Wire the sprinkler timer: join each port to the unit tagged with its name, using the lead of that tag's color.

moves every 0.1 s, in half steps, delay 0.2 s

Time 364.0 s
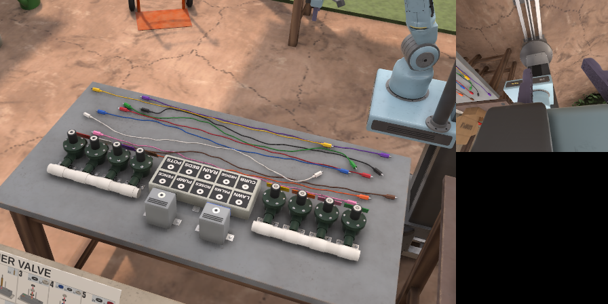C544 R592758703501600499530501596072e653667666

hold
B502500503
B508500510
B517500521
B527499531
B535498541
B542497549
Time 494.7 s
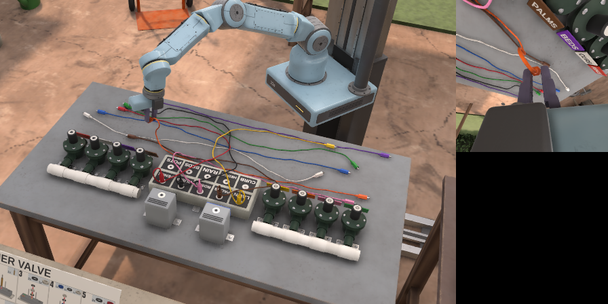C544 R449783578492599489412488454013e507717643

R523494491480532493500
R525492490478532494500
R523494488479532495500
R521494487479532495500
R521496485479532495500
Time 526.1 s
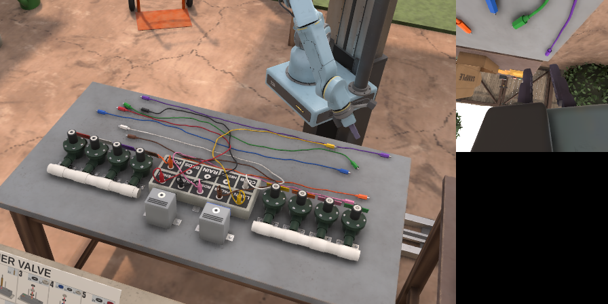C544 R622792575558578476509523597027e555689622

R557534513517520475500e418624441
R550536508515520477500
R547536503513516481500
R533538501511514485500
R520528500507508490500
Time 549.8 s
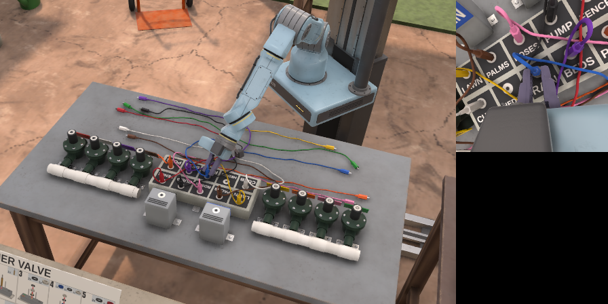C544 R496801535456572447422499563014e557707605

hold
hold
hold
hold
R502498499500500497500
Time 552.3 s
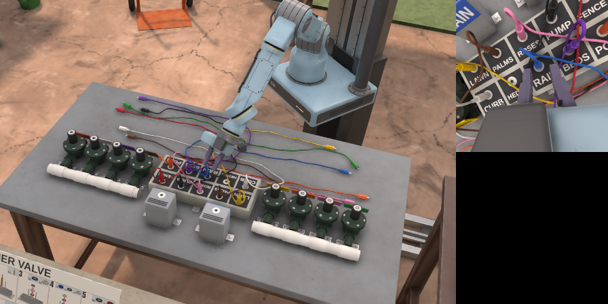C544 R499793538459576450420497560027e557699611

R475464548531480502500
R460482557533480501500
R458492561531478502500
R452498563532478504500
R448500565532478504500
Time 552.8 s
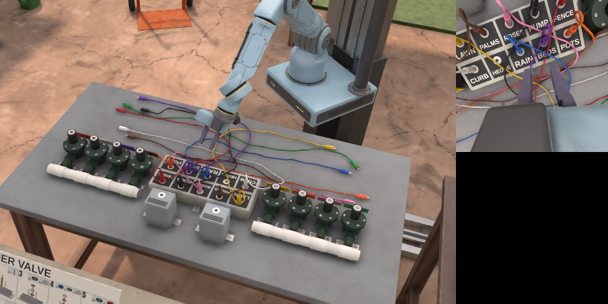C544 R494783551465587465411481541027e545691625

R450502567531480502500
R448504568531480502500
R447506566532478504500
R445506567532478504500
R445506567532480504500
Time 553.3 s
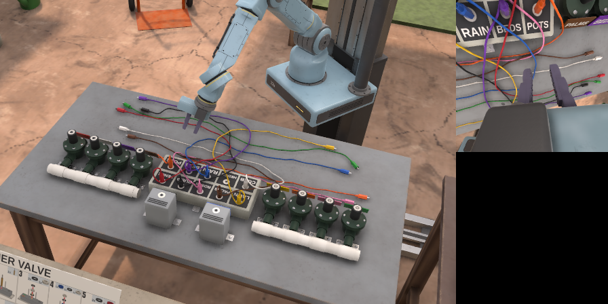C544 R479784569468593485406470514027e536692633

R444506568532478504500
R442506570532478504500
R444506568532480504500
R445506567532480504500
R445508567531480502500
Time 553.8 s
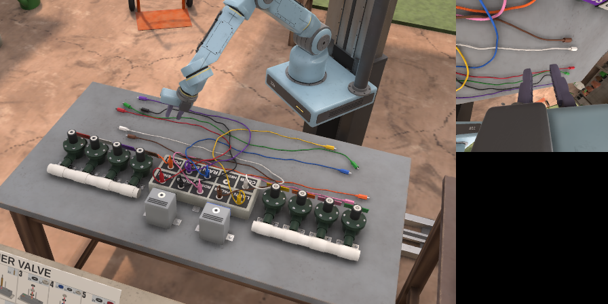C544 R464786587466594507407467485027e529696636

R444510566531480502500
R442512567532478504500
R446512565531478505500
R444516566532480504500
R444518563532480504500
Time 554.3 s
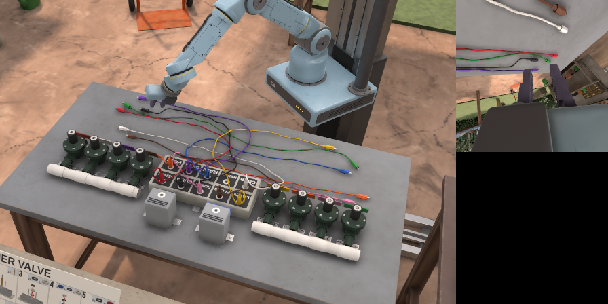C544 R449789606460588526414473458027e523701636

R445520560532478504500
R445522560530478503500
R445530560532478504500
R448538555532480504500
R452542550530480503500
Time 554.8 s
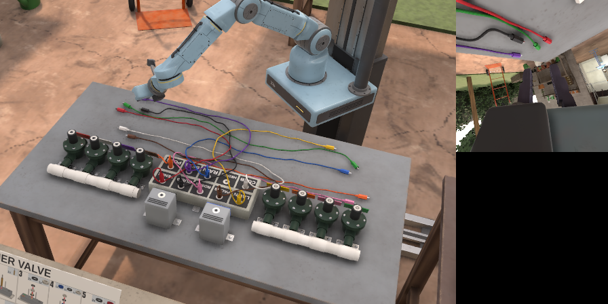C544 R434795623451576542425487435027e517709635

R461544538524482502500
R472540526517486503500
R485524511510494503500
hold
hold
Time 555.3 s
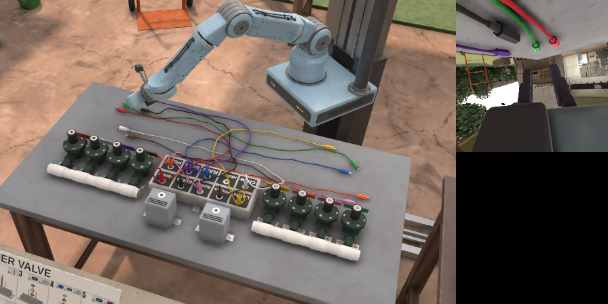C544 R424805632443566549435500424027e512720632

hold
R490508507500496500493
R479518515499492498500
R473526520499492498500
R473532520499492498500e475524520
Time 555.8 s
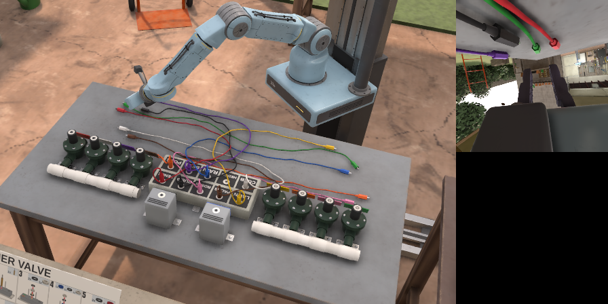C544 R422807634442566547437500423020e510721633

R482532513e482522513
R490530507500498500500e488522504
R497526500
R500520500
R500510500
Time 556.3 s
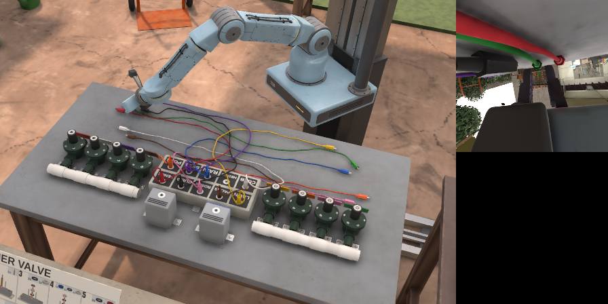C544 R418815637441567545440500420020e506727636

hold
hold
R500504500500498500490
R500504500500498500490
R500504500499500498481
hold
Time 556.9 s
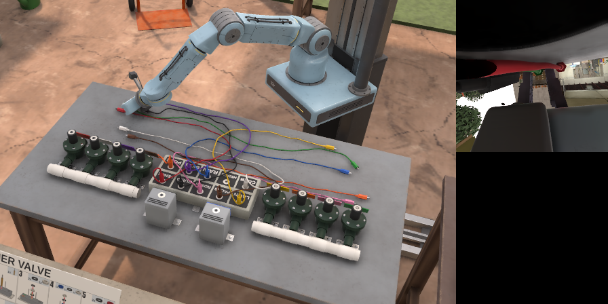C544 R418816637440566545440500420017e506728635

hold
hold
R510482497494504499500
R522460493488508497500
R536446488482514496500
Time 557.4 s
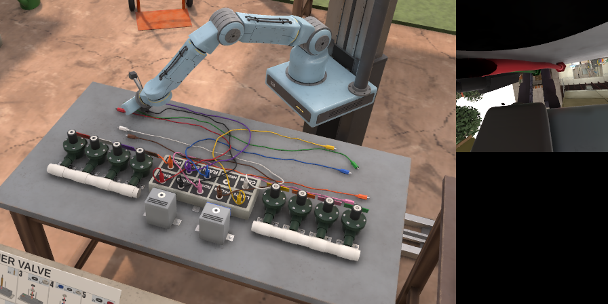C544 R418816637440567545440499420013e506726636

R548448487478518497500
R555454484475518496500
R563456484473520497500
R566462482472520496500
R569464479471520494500
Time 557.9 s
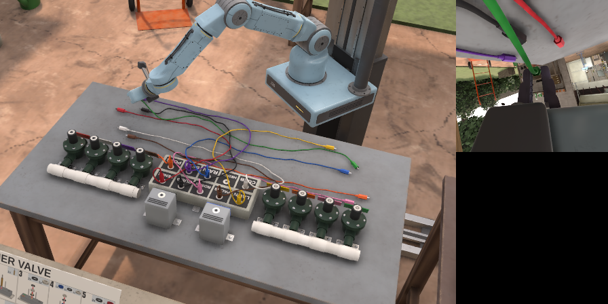C544 R430802633448577538429486431013e514708641

R572466480471522494500
R574468476469522495500
R573472471469522495500
R572474470469522495500
R572476463469524495500
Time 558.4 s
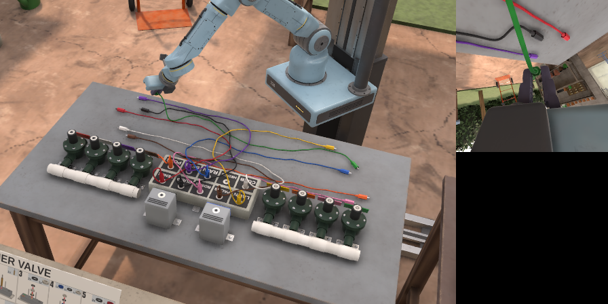C544 R450793627457587525417473452013e524693648

R571476458469522495500
R569478455468522494500
R565480453468522494500
R564482448468522496500
R563486444468522496500
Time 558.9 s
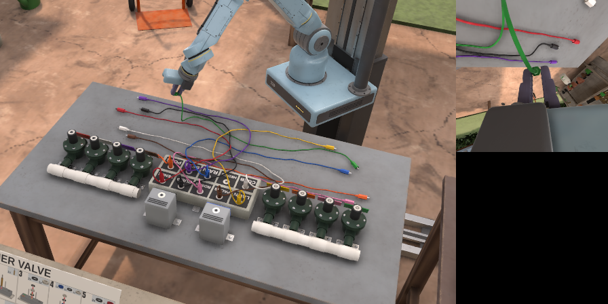C544 R469786616465593506408467480013e534683652

R564486438469522495500
R560488439469522495500
R560490434469522495500
R558490433469522495500
R556492427469522495500
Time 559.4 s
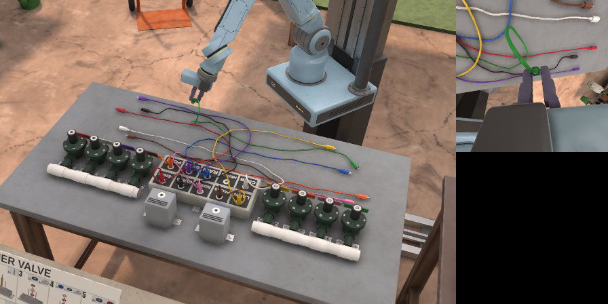C544 R486782600467593486406468510013e543678651

R553492424468522496500
R553494419468520496500
R549496415469520495500
R544500404470522497500
R539504394470522497500
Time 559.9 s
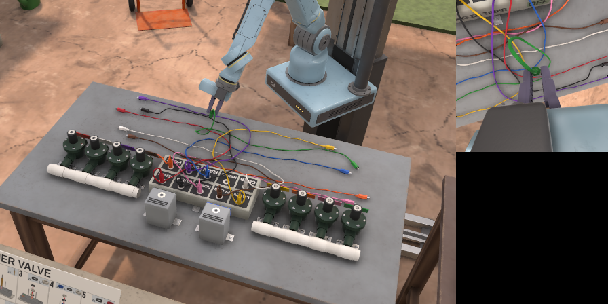C544 R501780579466588466410479537013e553677641

R530508392473518497500
R517512394476516498500
R512522395480514497500
R511530403484510499500
R509538417487508499500
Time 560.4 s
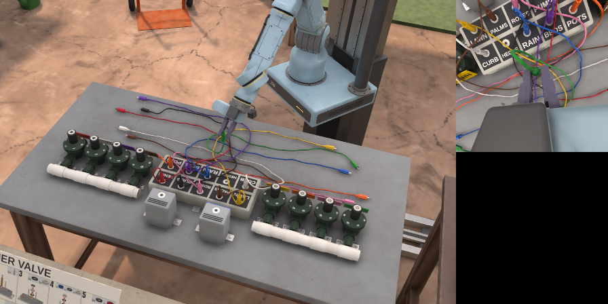C544 R509783551461579452418494557013e564687620

R508544430490506500500
R507544448494504499500
R506540464497502500500
R504522482
R502508493
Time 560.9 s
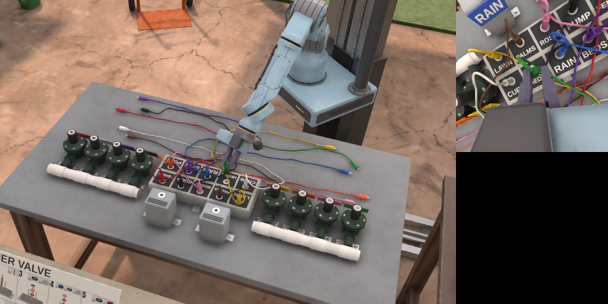C544 R511794531459575448422500562013e568701606

hold
hold
R497506502
R494510505
R495514504
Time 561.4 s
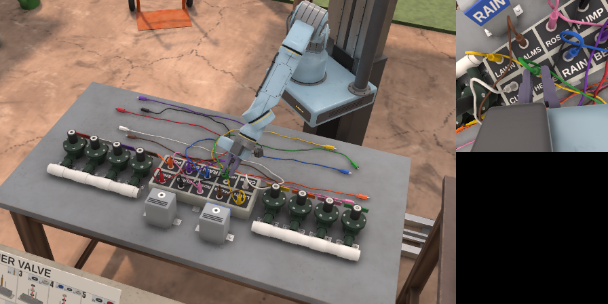C544 R511796530459574448422500562013e568702604

R500514503
R508508501
R517502503
R521500505
R521500505
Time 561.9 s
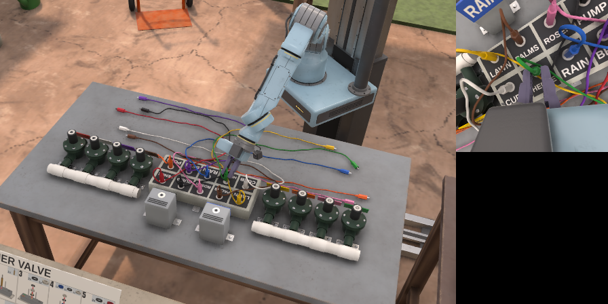C544 R512799530459575448422500562013e569703603

R521500505
R520498503
hold
R500500500
R486500498
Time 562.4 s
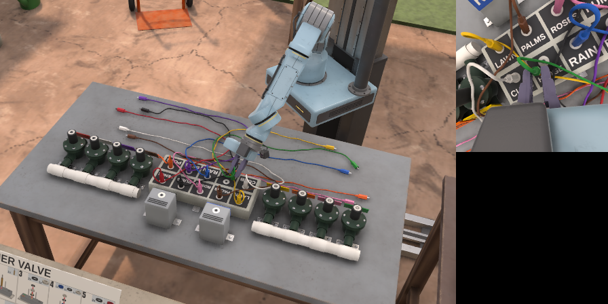C544 R517798531459574448422500562013e574702603

R474498494
R471494494
R476492495
R486494498
hold
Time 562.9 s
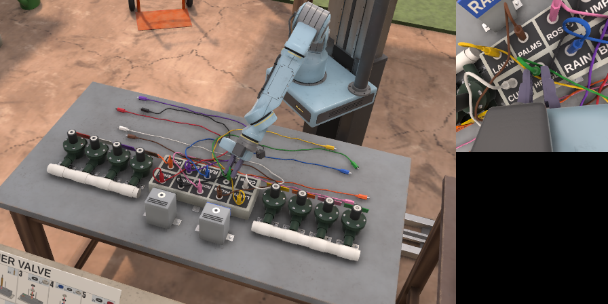C544 R512798530459575448422500562013e568703604

hold
hold
hold
R500506500
R502510499
R500512497
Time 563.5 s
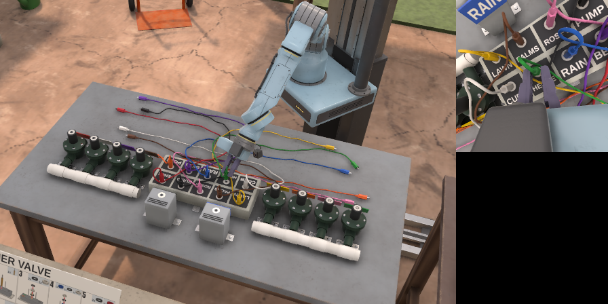C544 R511798530459575448422500562013e568703604

R500510500
R500512500
R500516500
R500520500
R500524500
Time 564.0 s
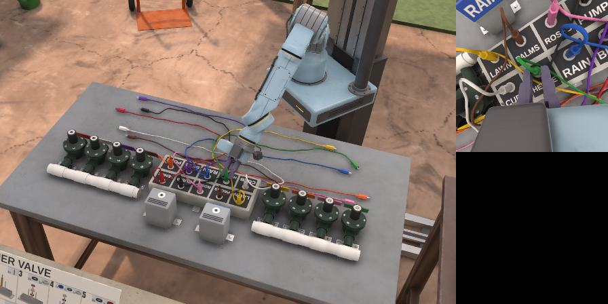C544 R511799530458574447422500562013e568704603

R499522498
R499520498
R499522498
R499526498
R499532498
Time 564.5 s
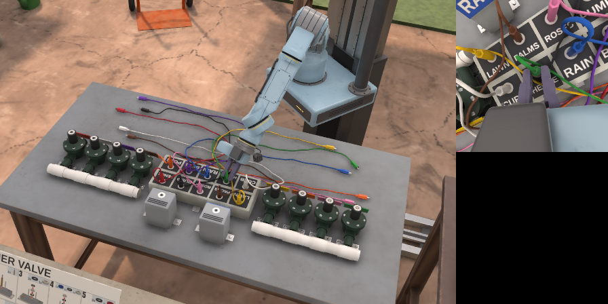C544 R511801530458573447422500562013e569706602

R499536498
R499502498502500499500
hold
hold
hold
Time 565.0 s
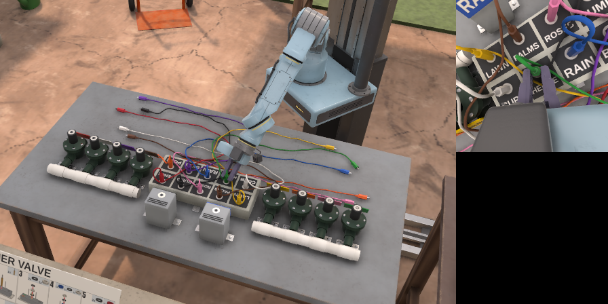C544 R511802530458573447422500562013e569706602

hold
hold
R500498500502500499500
R500496500
hold
hold
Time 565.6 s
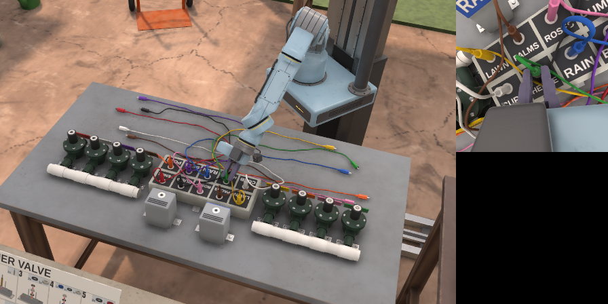C544 R511802530458574448422500562013e568706602

R500500500
hold
hold
hold
R500500500500500500513
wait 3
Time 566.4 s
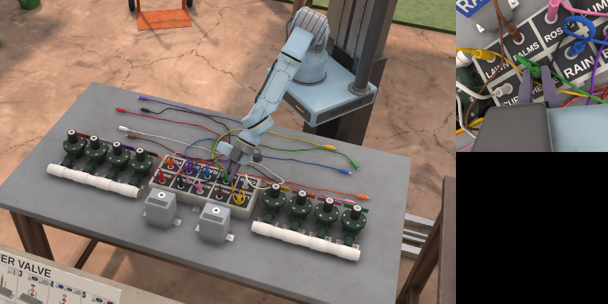C544 R511802530458574448422500562021e568706602

hold
hold
R510480507500502497500
R519458513501502494500
R524432520503506490500
R524426522507512482500
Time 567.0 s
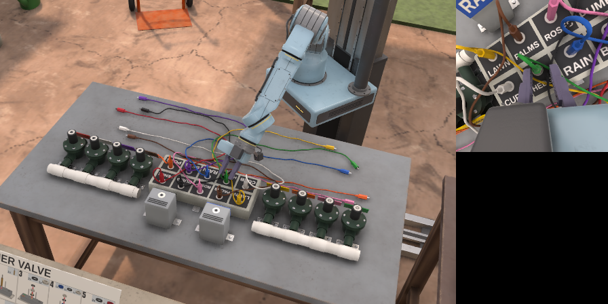C544 R513797531459575448422502563027e569702605

R532440531508516474500
R540462538509518469500
R547482540509518469500
R552490541509518469500
R553498543511518467500
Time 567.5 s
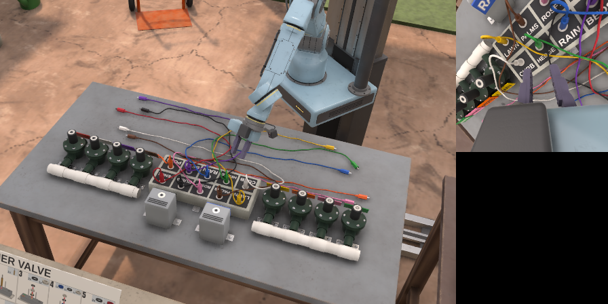C544 R523784540471586459434513574027e567688618

R555500544510518466500
R555504544508518467500
R555504544509518469500
R557506545511518467500
R559506546511520467500
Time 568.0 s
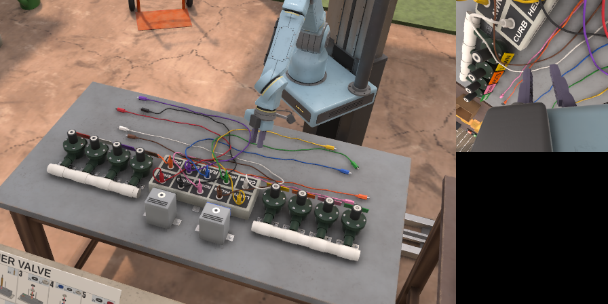C544 R538783552493595469453524585027e565682626

R557508545511520467500
R559508546510518466500
R557508545510518466500
R559508544509518469500
R561512542509518469500
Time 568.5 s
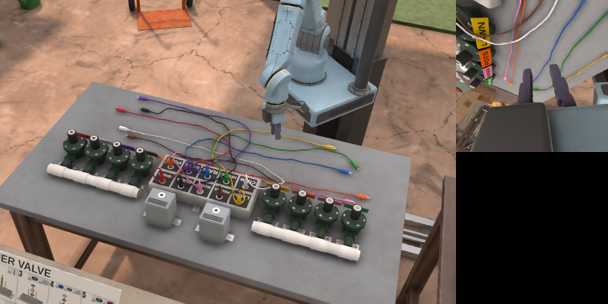C544 R554785564518596478478526594027e562679632

R558512542511518467500
R557512540510518466500
R558514539508518467500
R560518538509518469500
R558522535509518469500
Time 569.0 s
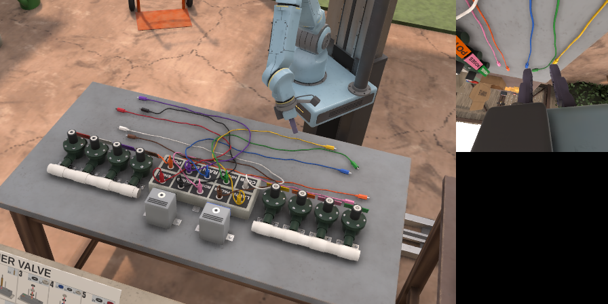C544 R570788576542589480502521598027e557679636

R558526532511518467500
R556532529511518467500
R557540523509518469500
R556546519508518470500
R544546510507514475500
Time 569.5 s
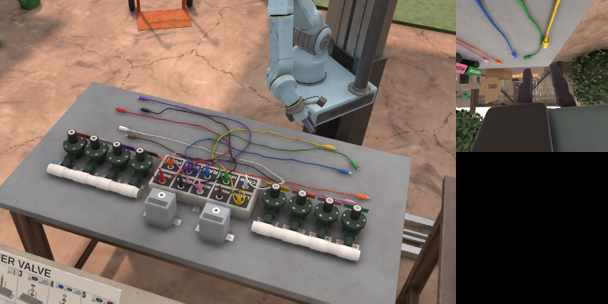C544 R586796584563575479524508597027e546686633

R531542502506510481500
R517528500
R504508499500502497500
hold
hold
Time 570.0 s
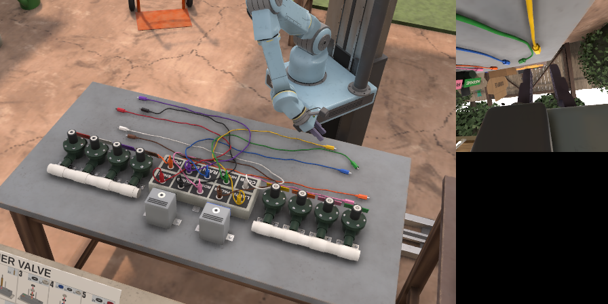C544 R593804585571566476532500595027e535698627

hold
hold
R512510499
R524518495500498500500
R530528493501496502500
R530534493
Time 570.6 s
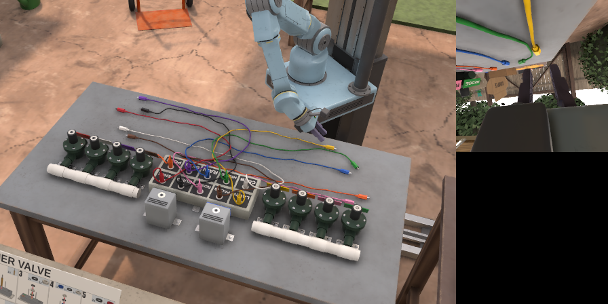C544 R595806584571566476532500595027e534700625

R522532496e483540477
R513526501500498500500e482536486
R508514507e484522495
R505506511e487510502
R503502515
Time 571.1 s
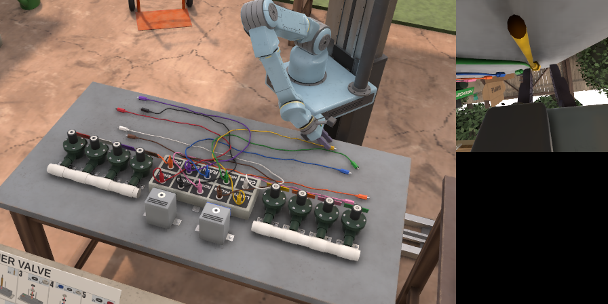C544 R601813584571567478530500596027e531709620

R505500514
R503504508
R500508500
R498510497
R500508500
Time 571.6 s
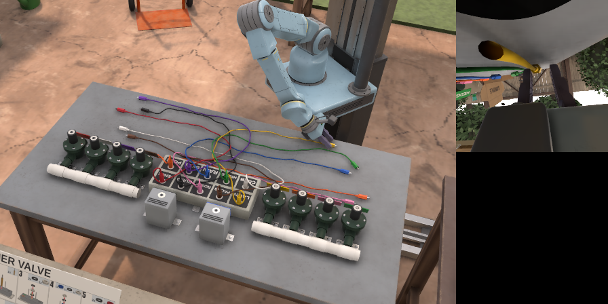C544 R601814586571567478530500595027e529711620

R500508500
R500508500501500502474
hold
hold
hold
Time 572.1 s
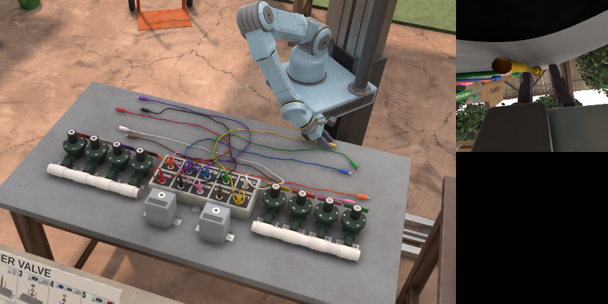C544 R602814586572566478530499595023e529711620

R499508496
hold
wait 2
R494486495498498507500
R487464492495496511500
R481442491495492516500
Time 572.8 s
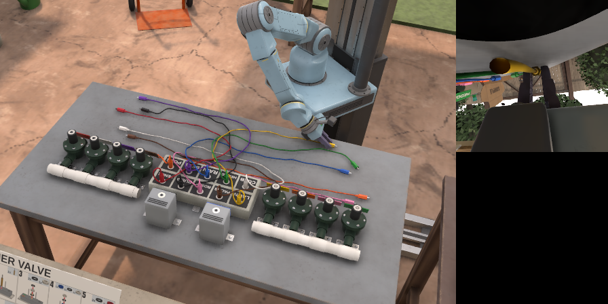C544 R601814586571567478529500596013e530709620

R474432484495488521500
R470430480495486524500
R468432476494486526500
R466432473493486528500
R466434470492484530500
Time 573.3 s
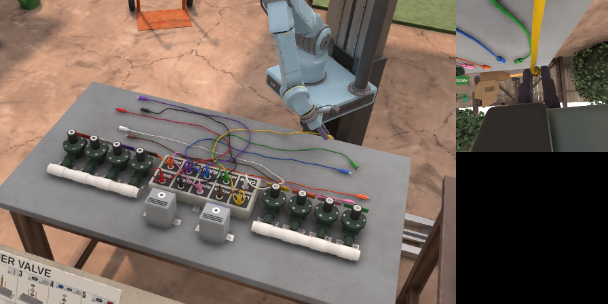C544 R595798583560578481519509598013e554684629

R463438470491482531500
R464442467492484530500
R463448463492484530500
R463452460492482533500
R465460459492482533500
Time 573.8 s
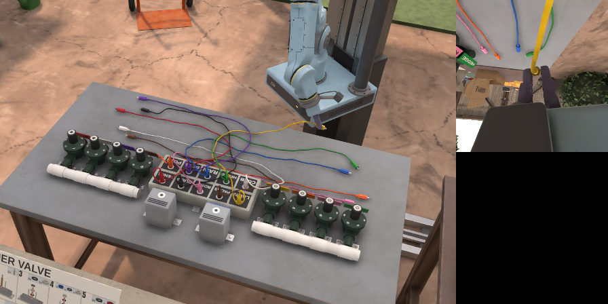C544 R585781574539590483500519598013e571674638

R465464456492484530500
R466472453492484530500
R466476453491484531500
R466480450491484531500
R465484446492482533500
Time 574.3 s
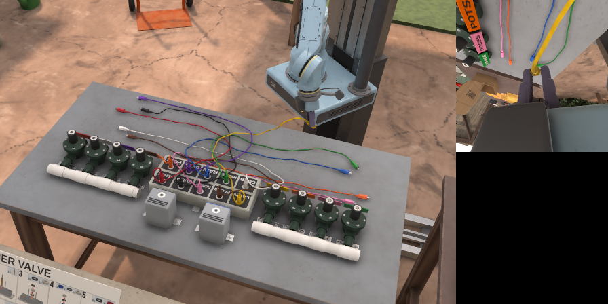C544 R575771563514597480478522595013e578673637

R467490445494482532500
R468494446492484530500
R467498445491484531500
R468500442491482531500
R469502441492484530500
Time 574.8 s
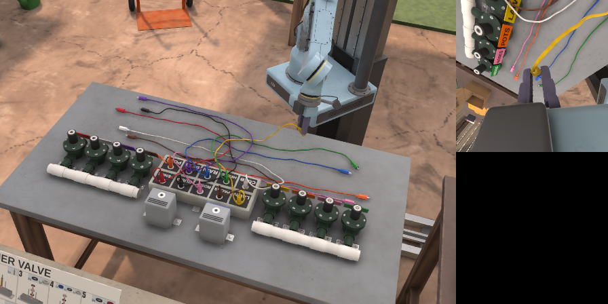C544 R566768548489596474456519588013e583677629

R469506441492484530500
R471508440492484530500
R472512441491484529500
R469516441491484529500
R470518442493486528500
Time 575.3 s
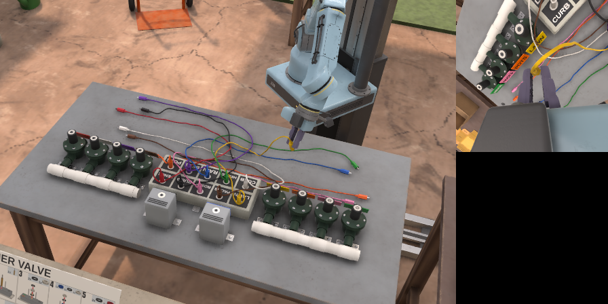C544 R557769531468587463439510578013e589685618

R472528441493488525500
R474536444495488521500
R478540457496492515500
R486538471496496508500
R494524485
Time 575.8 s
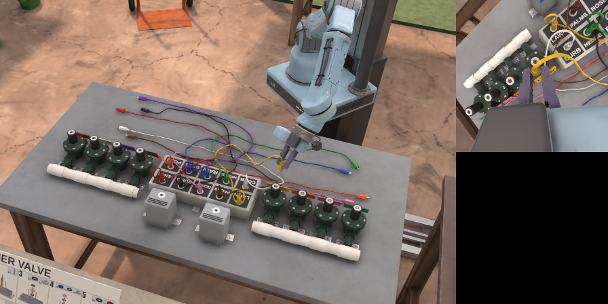C544 R549777516454576454428499569013e594697606

R498508497500500500500
hold
hold
hold
hold
R500502500
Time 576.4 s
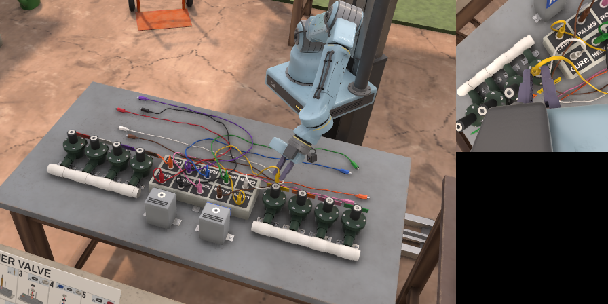C544 R548781513453575453427498569013e594700604

R498506501
R498510501
R498512501
R501512502
R500512503
R500512503
